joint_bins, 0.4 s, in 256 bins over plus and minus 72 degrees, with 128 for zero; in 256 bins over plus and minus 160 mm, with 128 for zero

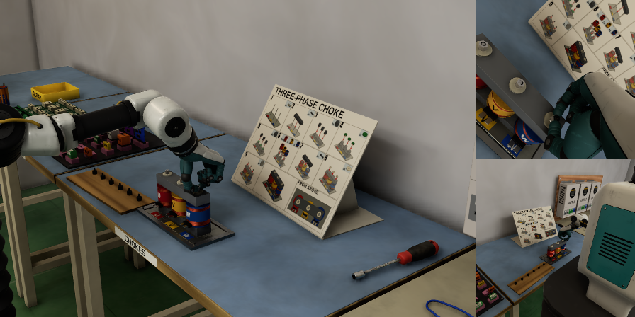R joints 10 43 84 54 -61 -20, 477 -473 102, -1 0 -100, 97 24 -1, 0, tips 17 35 106, 19 56 108, 7 43 69, -9 40 62, -21 40 55. Torso joints 447. Base. Camera -216 -1544 663, 56 75 -35, 80 -60 -1

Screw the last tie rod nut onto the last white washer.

124 112 137 66 120 208 0 128 129 128 129 126 128 128 128 125 128 128 126 128 128 126 128 128 128 128
